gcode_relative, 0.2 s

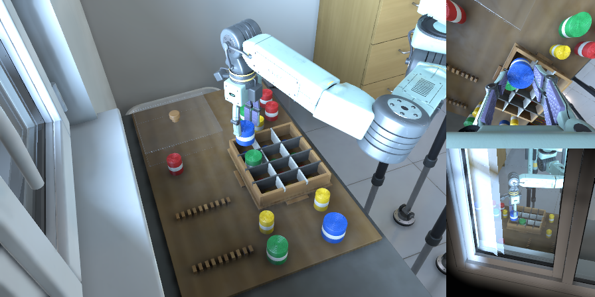R 664 -142 135, 0 0 -100, -89 -46 0, 48. Base. Camera 950 540 781, -22 -68 -70, -93 37 -7

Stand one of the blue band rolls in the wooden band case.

G91 G1 X-0.7 Y0.0 Z-9.8 A0.0 B0.0 C0.0 S39.8
